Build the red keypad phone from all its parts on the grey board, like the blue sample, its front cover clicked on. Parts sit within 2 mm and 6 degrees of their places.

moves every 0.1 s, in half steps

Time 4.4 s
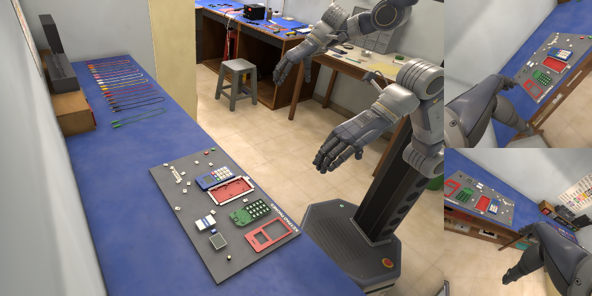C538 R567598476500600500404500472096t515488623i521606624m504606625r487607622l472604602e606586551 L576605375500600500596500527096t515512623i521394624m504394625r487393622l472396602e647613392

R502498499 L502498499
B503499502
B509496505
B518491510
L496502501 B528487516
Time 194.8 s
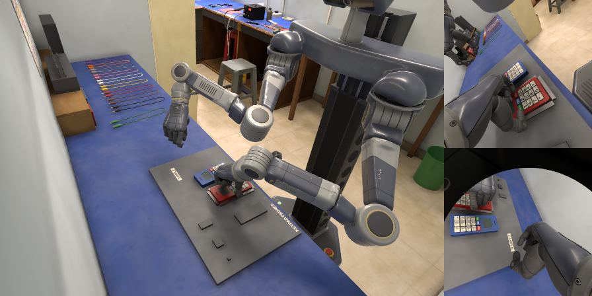C538 R470643436500600500486500401006t518531607i518562608m507543574r490540566l478539559e531615428 L513664403499600500554500416026t516482606i516424606m506456574r490459566l478461560e591629345

hold
Li499497502
hold
L502524501
Lt501504502i499496503
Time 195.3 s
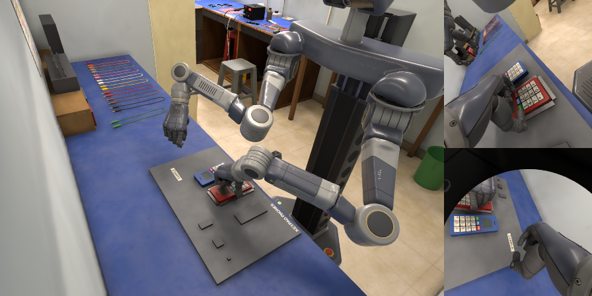C538 R470643436500600500486500401006t518531607i518562608m507543574r490540566l478539559e531615428 L513664403499600499554500416027t516482606i516424606m506456574r490459566l478461560e591629345

hold
R500496500t500496500i500504500 L502522501i499495503
R500480500t499488500i499512499e498472492 L502508501t501504501
R500462500t498487500i498514499e496446487 L502492501
R501454502t498490500e496440487 L502472501i499495503
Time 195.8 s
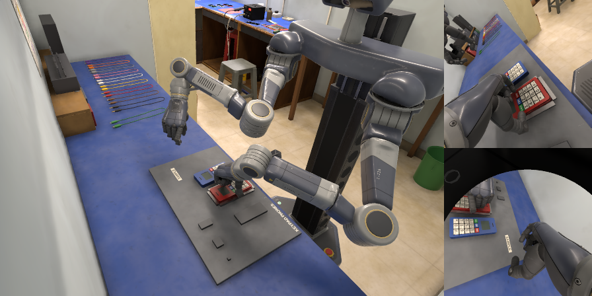C538 R469638436500600500486500401024t516520607i516574608m507543574r490540566l478539559e531609427 L513662403500600499554500416032t517486608i515420609m506456574r490459566l478461560e591628344

R503456503e495446491 L504458501500498500500t499501501i499498501
R503472503t500498500e500470494 L514462490500490500500t499496500i501504499m500500499r500500499l501500499
Re499488498 L524472475500478500500t499493499i501508497m500500497r500500497l501500497
L540468456500460500500
L552460442500448500500t500494498i501505497m500500497r500500497l501500497
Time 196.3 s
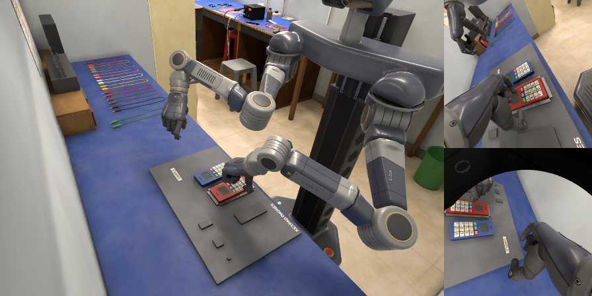C538 R469633436501600500486500401028t516517607i516577607m507543574r490540566l478539559e530601425 L520652396500600499572500430023t516480607i517427607m506456572r490459563l479461557e598626341

L559456436500442500500t500503499i499497500m500500502r500500502l500500502
L560456438500442500500t500504500i499496501m500500503r500500502l500500502
L560458438499442498500l500500503e576488491
L556460439499444498500r500500501e569482494
L545468452499456498500
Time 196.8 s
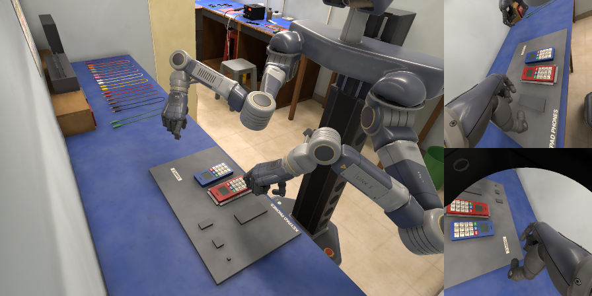C538 R470633436500600500486500401028t516517607i516577607m507543574r490540566l478539559e530601425 L536641378500600500597500477028t516483607i516423608m506456574r490460565l479461559e621624338

L531476469499470498500r500500501
L515488486499486498500
L503496497500496500500
hold
hold
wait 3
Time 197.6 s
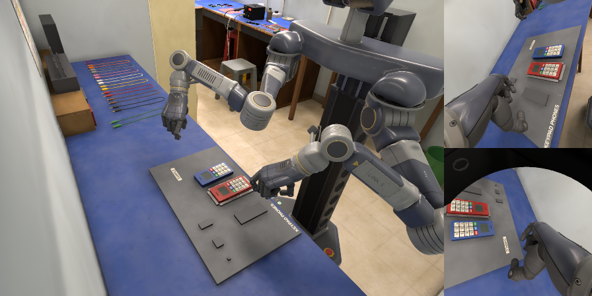C538 R470633436500600500486500401028t516517607i516577607m507543574r490540566l478539559e530601425 L539639375500600500599500487028t516483607i516423608m506456574r490460566l479461560e625624338

L489508513500512500500
L474520528500524500500
L456532545500538500500
L444542559500550500500
L437546565500556500500e422504503
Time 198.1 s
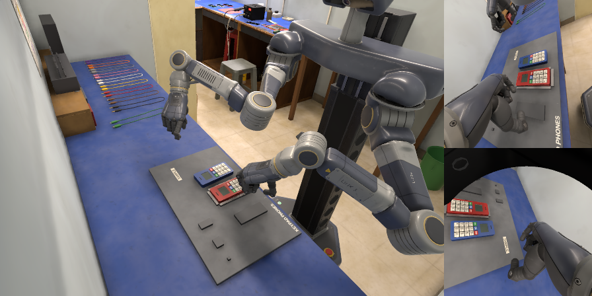C538 R470633436500600500486500401028t516517607i516577607m507543574r490540566l478539559e530601425 L528647386501600500589499455028t516483607i516423608m506456574r490460566l479461560e614626339

L437548565498558501500e417502508
L439546565499558502500e415504515
L441544564501554502500e415504521
L454536550501542502500e429502522
L468524534501530502500
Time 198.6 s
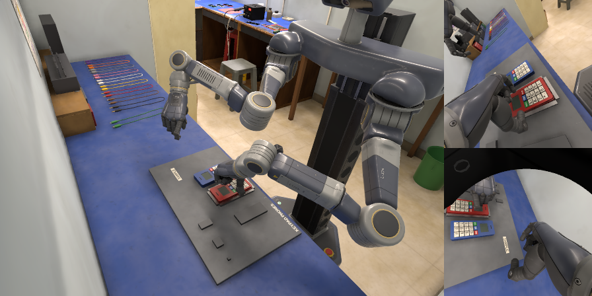C538 R469633436500600500486500401028t516517607i516577607m507543574r490540566l478539559e530601425 L512658401501600499559499419028t516483607i516423608m506456574r490460566l479461560e592626343

L486518518501516502500
L498514507
L502510501
hold
hold
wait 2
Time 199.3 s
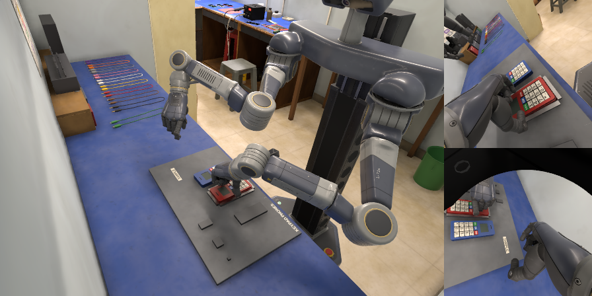C538 R469633436500600500486500401028t516517607i516577607m507543574r490540566l478539559e530601425 L511661402500600500555500417028t516483607i516423608m506456574r490460566l479461560e590627344

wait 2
L498502501t500498500i500502500
L498504499t501493499i501507498m500500498r500500498l500500498
L499506498t500497499i500502499m501500500r500501500l500500499
L500504500t501493498i501507498m500500498r500500498l500500499
L501504502t500501500i500499501m500500501r500500501l500500501
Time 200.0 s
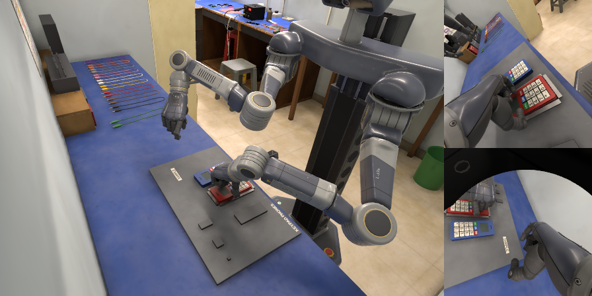C538 R469633436500600500486500401028t516517607i516577607m507543574r490540566l478539559e530601425 L511662402500600500555500417020t516478606i517428606m506456573r490460565l479461559e590628344

L501504502t500502501
L502504501
L502504501
L501504502500502500500
L501502502499504498500
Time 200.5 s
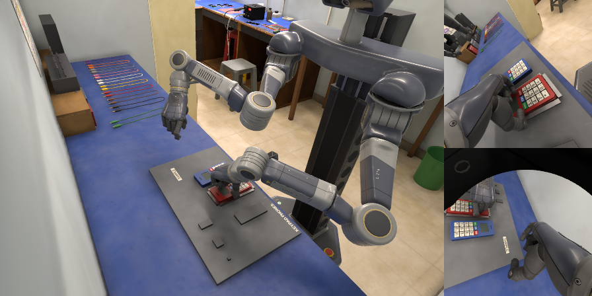C538 R470633436500600500486500401028t516517607i516577607m507543574r490540566l478539559e530601425 L511664402500600500555500416023t516480606i517428607m506456574r490460566l479461559e590628345

Li499499501
L502502501500502500500
Li499498501
hold
hold
L502502501500502500500
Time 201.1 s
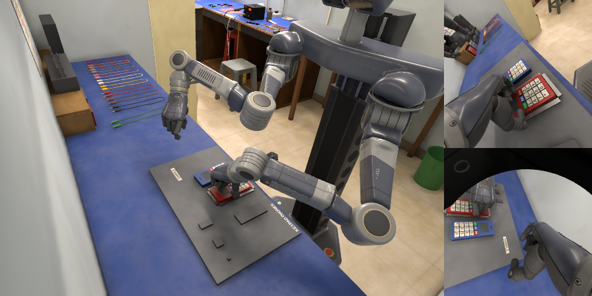C538 R470633436500600500486500401028t516517607i516577607m507543574r490540566l478539559e530602425 L511664402500600500553500415023t516480606i517427607m506456574r490460566l479461559e589628345

Li499498501
L502504501
L502508501i499498502
L502510501499502498500
L502512501
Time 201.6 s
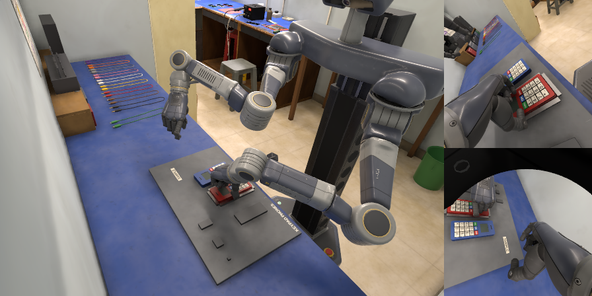C538 R470633436500600500486500401028t516517607i516577607m507543574r490540566l478539559e530601425 L511664402500600500552500415023t516480606i517427607m506456574r490460566l479461559e589628345

L502514501i499497502
L502516501
Lt500500501
Li499497503
Lt501500501
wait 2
L502518501
L502522501t501501502i499497504
L502524501
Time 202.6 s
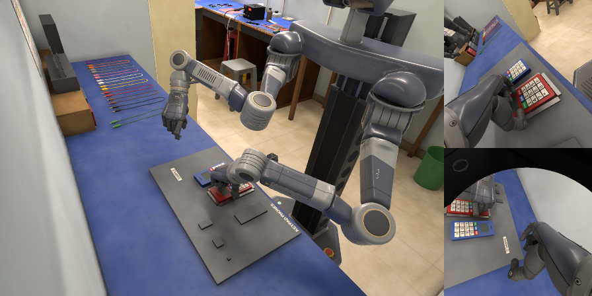C538 R470633436500600500486500401028t516517607i516577607m507543574r490540566l478539559e530602425 L511664402500600501552501415023t517480606i517427607m506456574r490460566l479461559e589629345

L502526501i499496504
hold
L502528499
Li499495504
Lt500500502
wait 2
L502518501t498505503i498490504
L502508501i498489504
L502500501t498506503i498488504
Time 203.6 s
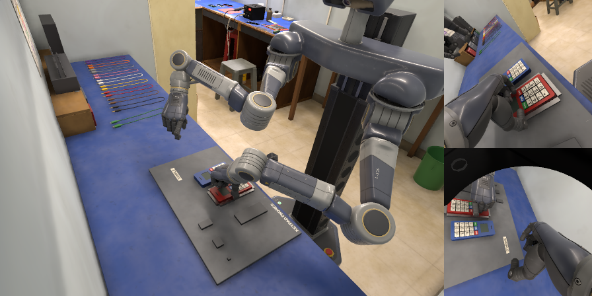C538 R470633436500600500486500401028t516517607i516577607m507543574r490540566l478539559e530602425 L511664402500600500552500415024t516481607i516426608m506456574r490460566l479461559e589629345

L502490501t498506502e498488494
L502474501
L502460499500498500500t500501501i500502500
L514462492500488500500t501496500i501509498m500500498r500500498l500500498
L529472477500476500500t502497498i501506497m500500501r499500500l501500500
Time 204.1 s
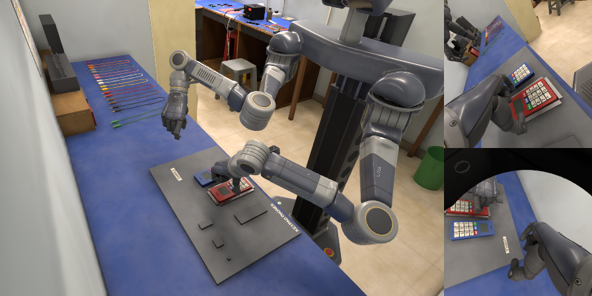C538 R469633436501600500486500401028t516517607i516577607m507543574r490540566l478539559e530601425 L512657401501600500555500417032t515485609i515420610m506456574r490460566l478461559e589625343

L545468459500460500500t501499499i500502500m500500501r499500500
L557460445498446501500t500497499i500502500m500500499r500500499l500500499e584496475
L565456441498442501500t500501500i500500499m500500499r500500501l500500501e590492479
L567458440500442500500t500498499i500502498m500500499r500500499l500500499e587492486
L565458441499442498500t501497499i501504498m500500497r500500497l501499498
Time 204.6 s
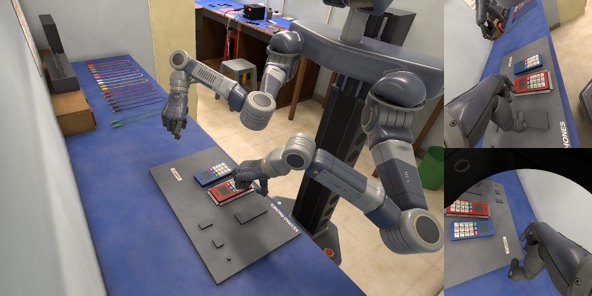C538 R470633436500600500486500401028t516517607i516577607m507543574r490540566l478539559e530601425 L527646386499600500588501452028t515483608i516424608m506456573r490460565l479461559e612624338

L561458444499444498500t501500499i500499500m500500501r500500501l500500501
L548466456500454500500i500498500
L533478470499468498500r500500502l500500502
L517488487499484498500
hold
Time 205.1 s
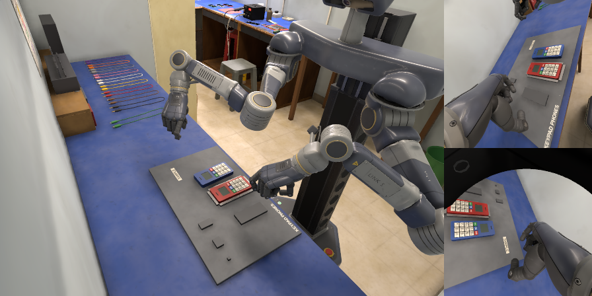C538 R470633436500600500486500401028t516517607i516577607m507543574r490540566l478539559e530601425 L539639375500600500599500487028t516482607i516423608m506456574r490460566l478461560e625623338

hold
L501500502
hold
hold
hold
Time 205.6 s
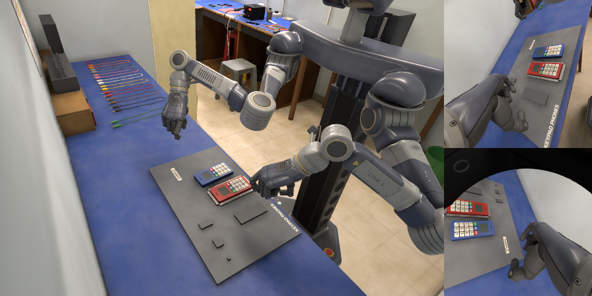C538 R470633436500600500486500401028t516517607i516577607m507543574r490540566l478539559e530601425 L539639375500600500599500487028t517483607i516423608m506456574r490460566l478461560e625623338

hold
hold
L501498502
hold
hold
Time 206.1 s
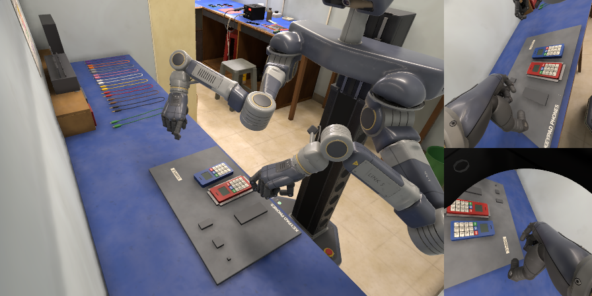C538 R470633436500600500486500401028t516517607i516577607m507543574r490540566l478539559e530601425 L539639375500600500599500487028t517483607i516423608m506456574r490460566l478461560e625623338

done
